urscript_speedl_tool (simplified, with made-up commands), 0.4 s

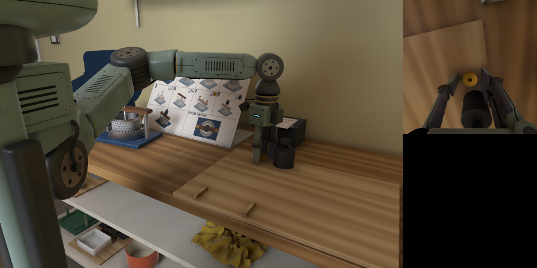R 176 325 767, 0 100 0, 71 0 71, 46. Base. Camera 356, 0 33 94, 100 0 0

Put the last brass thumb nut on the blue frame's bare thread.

speedl(in_tool([0.000, 0.000, 0.000, 0.00, 0.00, 0.00]), a=5)
rq_move(219)
set_base([0.000, 0.000, 0.000])
